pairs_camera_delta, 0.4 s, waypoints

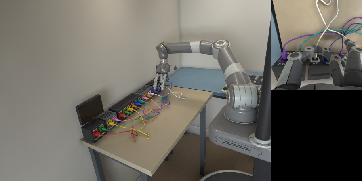R 217 -38 1510, 6 96 28, -54 27 -80, 0, tips 0 -11 176, 30 97 175, 0 6 178, -30 100 174. Base. Camera 653, -13 -91 -40

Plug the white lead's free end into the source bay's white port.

position x=-7 y=-2 z=+3 rotation rx=+0.3 ry=-0.4 rz=+0.1 grip=+1 thumb thumb_x=+0 thumb_y=+25 thumb_z=-14 index index_x=+0 index_y=-2 index_z=+1 middle middle_x=+0 middle_y=-36 middle_z=-22 ring ring_x=+0 ring_y=-4 ring_z=+2 | base forward=+0 left=+0 turn_left=+0.0
